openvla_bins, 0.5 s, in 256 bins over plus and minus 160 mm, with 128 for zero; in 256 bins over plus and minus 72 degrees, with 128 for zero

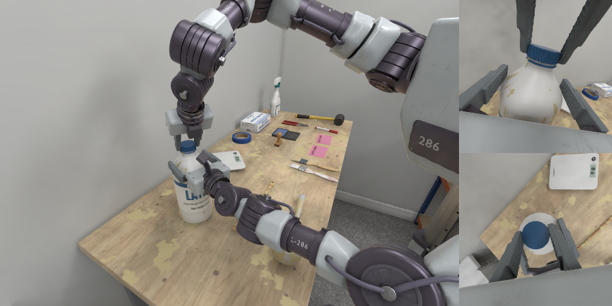R -124 -22 631, -21 55 81, 89 -24 39, 46. L -123 20 653, -59 -41 69, 80 -31 51, 103. Camera 548, -2 -87 -49

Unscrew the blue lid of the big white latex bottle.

127 128 127 126 68 96 91 128 128 128 128 128 128 230
